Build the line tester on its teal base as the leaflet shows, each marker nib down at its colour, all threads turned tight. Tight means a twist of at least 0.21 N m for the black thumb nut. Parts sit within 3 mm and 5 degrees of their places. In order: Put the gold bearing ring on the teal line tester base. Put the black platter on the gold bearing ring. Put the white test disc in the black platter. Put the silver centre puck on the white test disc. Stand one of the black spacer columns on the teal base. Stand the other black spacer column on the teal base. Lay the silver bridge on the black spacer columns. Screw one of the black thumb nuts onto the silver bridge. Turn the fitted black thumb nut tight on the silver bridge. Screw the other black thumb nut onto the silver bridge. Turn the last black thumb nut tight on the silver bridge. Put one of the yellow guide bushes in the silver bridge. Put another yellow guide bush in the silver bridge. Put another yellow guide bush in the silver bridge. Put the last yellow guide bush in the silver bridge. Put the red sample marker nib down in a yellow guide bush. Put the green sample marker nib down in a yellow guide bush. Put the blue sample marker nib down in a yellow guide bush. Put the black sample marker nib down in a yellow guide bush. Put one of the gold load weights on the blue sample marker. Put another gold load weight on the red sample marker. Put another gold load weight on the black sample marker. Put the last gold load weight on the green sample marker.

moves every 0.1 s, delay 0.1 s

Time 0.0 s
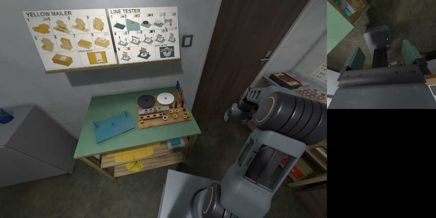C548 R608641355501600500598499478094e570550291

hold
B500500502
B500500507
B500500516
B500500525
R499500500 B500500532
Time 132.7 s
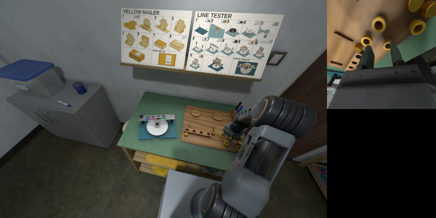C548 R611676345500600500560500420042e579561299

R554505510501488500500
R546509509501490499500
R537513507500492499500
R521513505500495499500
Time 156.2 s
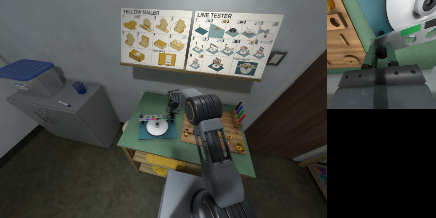C548 R517667385501600502402500522025e532571315

R501500500500555501500
R501500500500558501500
R501500499500558501500
R501500499500559501500
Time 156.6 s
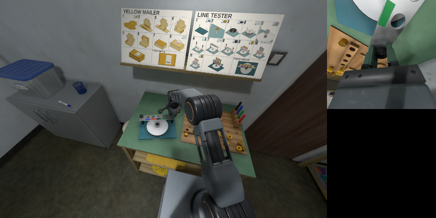C548 R517667385501600501447499585025e532571315

R501500499501559501500
R501500499501559501500
R501500499501559501500
R501500499501559501500
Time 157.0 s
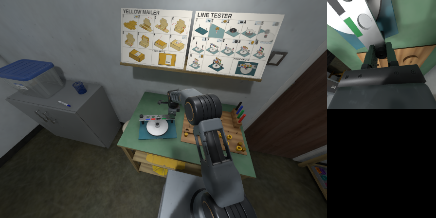C548 R517667385501600501529499596025e532571315

R501500499501558501500
R501500499501558501500
R501500498501558500500
R501500498501558500500
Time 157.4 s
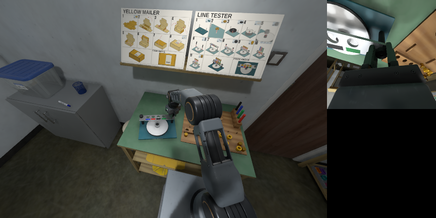C548 R517667386500600501591499542025e532571315

R501500498500558500500
R501500498500559500500
R501500498500559500500
R500500498500559501500
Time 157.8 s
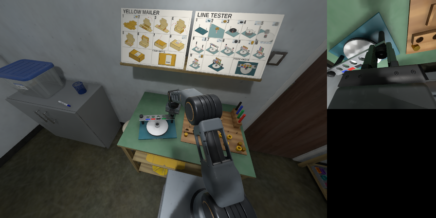C548 R517667386501600501592500460025e532571315

R500500498500559501500
R500500498500559501500
R500500498500558501500
R500500499501558501500
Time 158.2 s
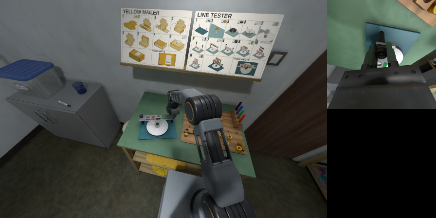C548 R517667385501600501530501405025e532571315

R500500499501558501500
R500500499501559501500
R500500499501558501500
R500500499501553501500
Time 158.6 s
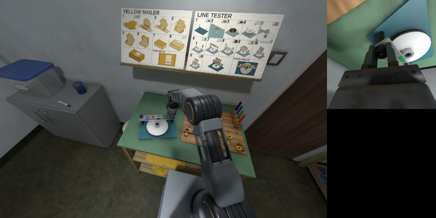C548 R517667385501600501449501414025e532572316

R500500499501544501500
R500500500501526500500
R500500500501510500500
R500500500501502500500
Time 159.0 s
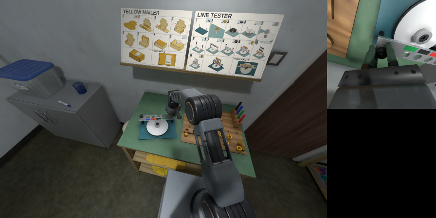C548 R517667385500600501413501451025e532571316

hold
R500500500501500500510
R500500500501500500509
hold
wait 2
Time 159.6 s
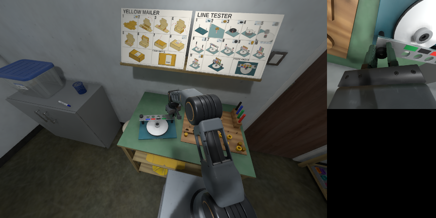C548 R517667385500600501412500452026e532571316

hold
R500500500500497500500
R500500500500482500500
R500501500500465499500
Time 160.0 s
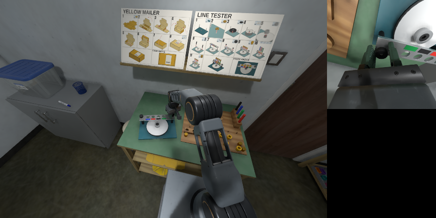C548 R517667385500600501413501450034e532571316

R500501499500452499500
R501501499500445500500
R502501500500443500500
R501501500500442499500
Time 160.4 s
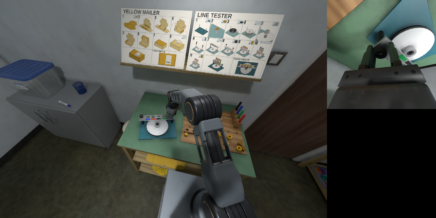C548 R517667385500600502459502409034e532571315

R500501500500442499500
R501501500500441500500
R502501500500441500500
R501501500500442499500
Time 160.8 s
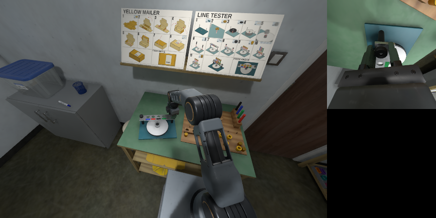C548 R517667385500600502541501409034e533571316

R500501500500442499500
R500501500500441499500
R501501501500442500500
R501501500500442500500
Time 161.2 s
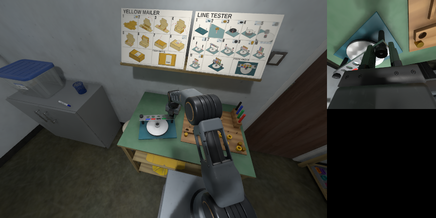C548 R517667385501600502595500470034e532571315

R501501500500441499500
R501501500500441499500
R500501499500441499500
R501501499500441499500
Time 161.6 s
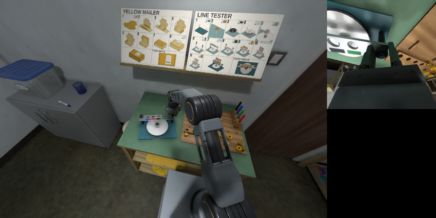C548 R517667385500600502586499551034e532571315

R501501499500442499500
R501501500500441500500
R501501500500441500500
R501501500500441499500
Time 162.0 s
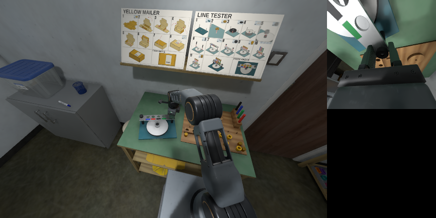C548 R517667385500600502518498598034e532571316

R501501500500442499500
R500501501500441500500
R501501501500441500500
R501501501501443500500
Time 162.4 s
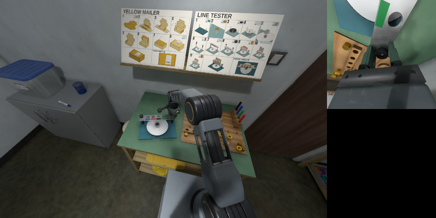C548 R517667385500600501438499579034e532571316

R501501501501448500500
R501501501501455500482
R501501501500473499500
R500501501500490500500
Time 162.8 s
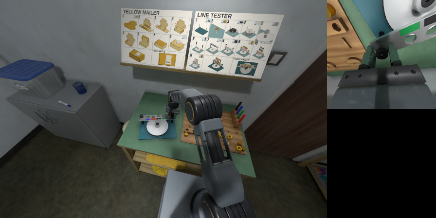C548 R517667385500600501401500516034e533571316

R500501501
R501501501501500500500
hold
hold
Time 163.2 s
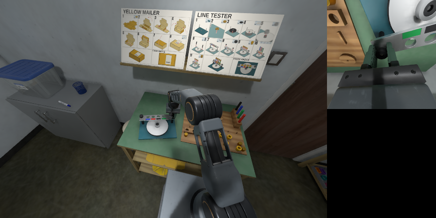C548 R517667385500600501400500506026e532571316

hold
R501501500500518500500
R501501500500537500500
R501501500500550500500
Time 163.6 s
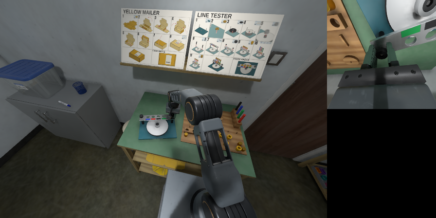C548 R517667385500600501402500522026e533571316

R501501500500556500500
R501501500501560501500
R501501500501560501500
R502501500501561501500
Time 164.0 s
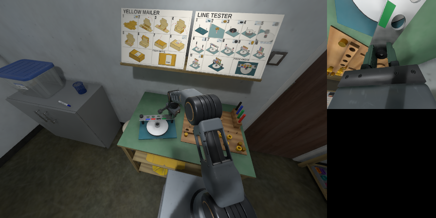C548 R517667385501600501447499585026e532571315

R502501499500561501500
R502502499500560501500
R502502499500560501500
R502502499500560500500
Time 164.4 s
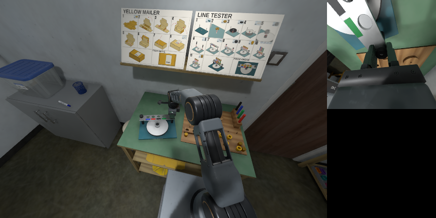C548 R517667386500600501529498596026e532571316

R501502498500559500500
R501502498500560501500
R501502498500561501500
R501502499500561500500
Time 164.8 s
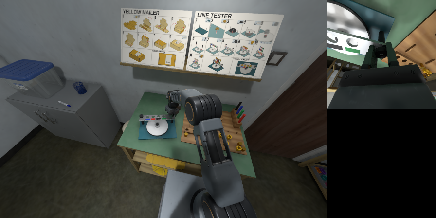C548 R517667386500600501590499543026e532571316

R500502500500560500500
R501502500501560500500
R501502500501561500500
R501502500501561500500
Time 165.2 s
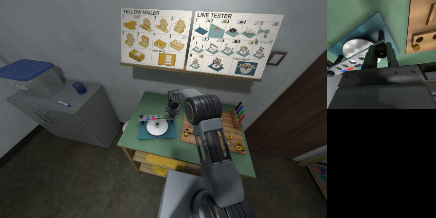C548 R517667385501600501592500461025e532571316

R501502500501561501500
R501502500501561501500
R501502500501561501500
R501502499501560501500
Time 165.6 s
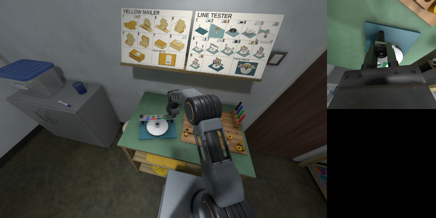C548 R517667385501600501531501405025e532572316

R501502499501560501500
R501502499501560501500
R501502499501559501500
R501502498501554500500
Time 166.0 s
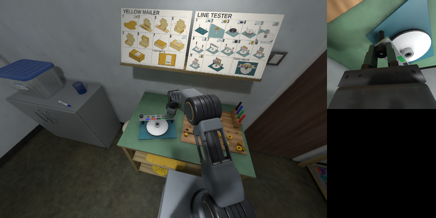C548 R517667386500600501449501414025e532572316

R501502498501546500500
R501502498501529500500
hold
hold
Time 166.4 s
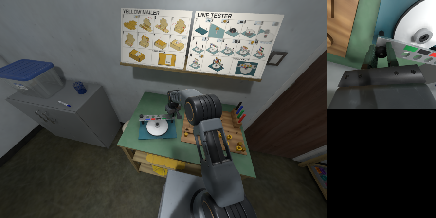C548 R517667386501600501413501450025e532572316

hold
R501502498501502500510
R501502498501502500509
hold
R501502498500501500500
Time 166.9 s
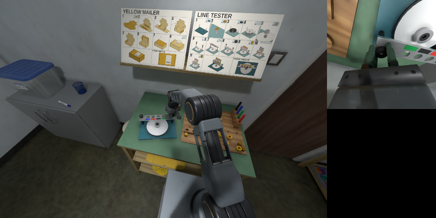C548 R517667386501600501413501451026e532572316

hold
hold
R499502500501491500500
R499502500501474500500
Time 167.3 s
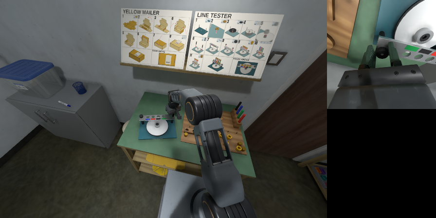C548 R517667386500600501413501451034e532572316

R499501499500458500500
R501502499500448499500
R501501500500442499500
R501501500500440499500
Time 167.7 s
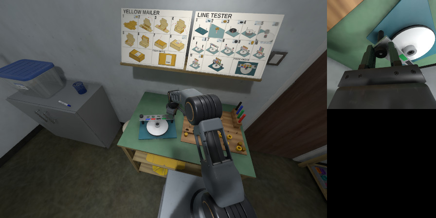C548 R517667386500600502458502409034e532571316

R501501500500440499500
R501501500500441500500
R501501500500441500500
R501501500500440499500
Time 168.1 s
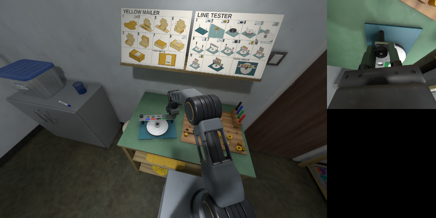C548 R517667385500600501542501409034e532571316

R501501501501441499500
R500501501501440500500
R501501500500440500500
R501501501500441499500
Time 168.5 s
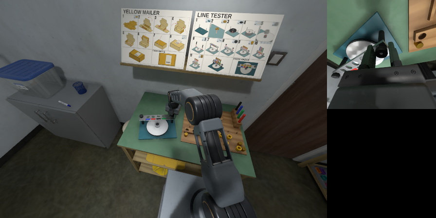C548 R517667385500600501596500472034e532571316

R500501501500441499500
R500501501500441500500
R501501499500440499500
R501501499500440499500
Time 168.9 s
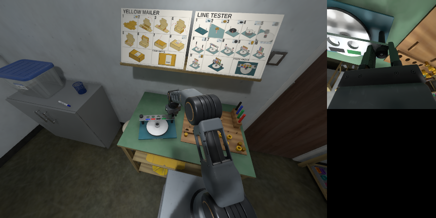C548 R517667386500600501584499554034e532572316

R500501499500441499500
R501501500500441500500
R501501500500443500500
R501501500500449500500
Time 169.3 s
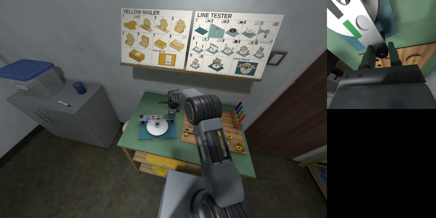C548 R517667385500600501515499599034e532571316

R501501500501463499482
R501501501501482499500
hold
R501501501500500500500
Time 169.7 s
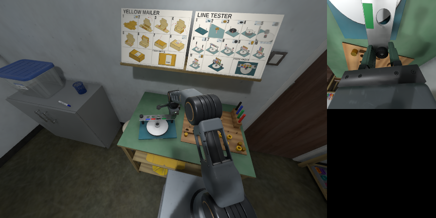C548 R517667385501600501472499596030e532571316

hold
hold
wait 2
R501501500501518500500
R501501500501536500500
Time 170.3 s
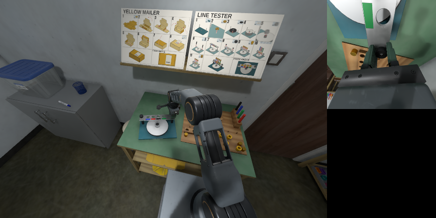C548 R517667386501600501472499596026e532572316

R501501500501549500500
R500501500501556501500
R500502500501559501500
R500502500500559500500
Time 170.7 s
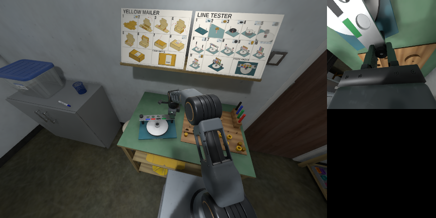C548 R517667386501600501533499594026e532571316

R500502500500559500500
R500502500500559500500
R500502500501559501500
R500502500501559501500
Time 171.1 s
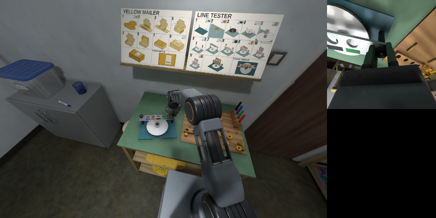C548 R517667385501600501592499539025e532572316

R500502500500559501500
R500502500500558501500
R500502500501553501500
R500502500501547501500
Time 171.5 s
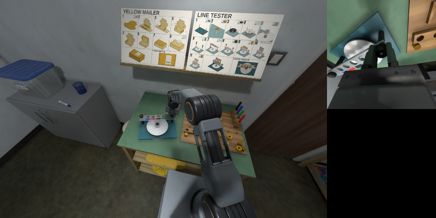C548 R517667385501600501591499458025e532572316

R500502500501541501500
R501502500501534501500
R501502500501522501500
hold
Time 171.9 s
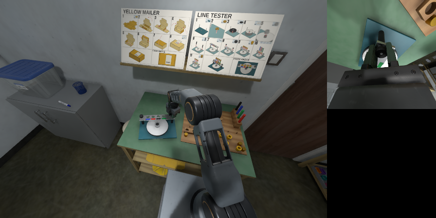C548 R517667386501600501555501416026e532572316

R501502500500505500500
hold
hold
R500501500500516500500
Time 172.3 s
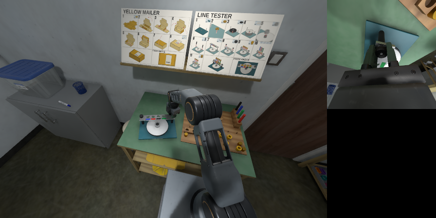C548 R517667386500600501548501413026e532572316

R500501500500530500500
R500501499500537500500
R500501499501535500500
R500501499500523500500
